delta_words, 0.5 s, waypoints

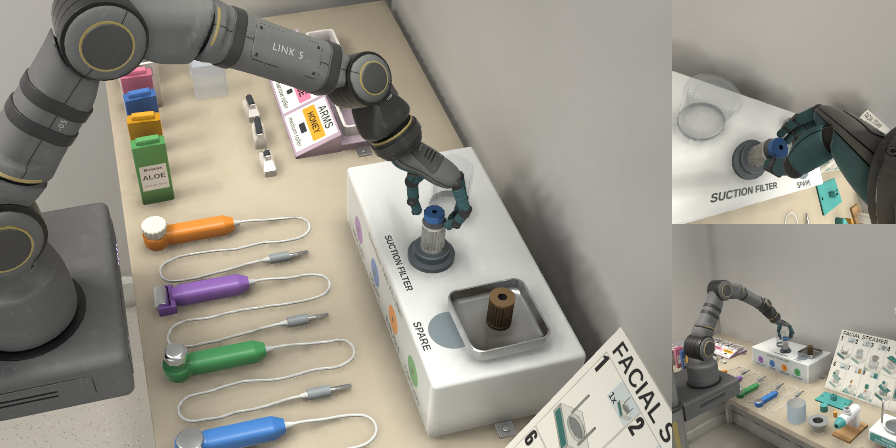R 118 879 925, -1 100 0, 92 1 -39, 34, tips 13 16 105, 18 63 106, 3 63 105. Base. Camera 960, -1 70 72, 100 1 0

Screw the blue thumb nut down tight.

R left 2 up 1 ccw 66 open 1t500499500i500500500m500500500 B500500500
